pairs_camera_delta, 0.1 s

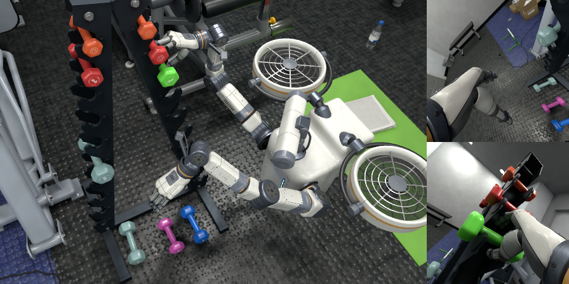R -173 -262 1250, -76 61 20, -46 -29 -84, 64, tips 15 7 124, 23 86 125, 6 86 125, -10 41 63, -21 39 60. L -146 172 1262, -3 56 83, 88 -38 29, 96, tips 15 12 123, 21 -106 124, 4 -106 125, -13 -107 122, -28 -104 102. Camera 1872, 3 -56 -83

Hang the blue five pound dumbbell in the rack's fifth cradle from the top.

R: position x=+35 y=-22 z=-2 rotation rx=+0.1 ry=-0.1 rz=-0.2 grip=-1 thumb thumb_x=+0 thumb_y=+0 thumb_z=+0 index index_x=+0 index_y=+0 index_z=+0 middle middle_x=+0 middle_y=+1 middle_z=+0 ring ring_x=+0 ring_y=+0 ring_z=+2 little little_x=+1 little_y=+0 little_z=-1 | L: position x=+0 y=+0 z=+0
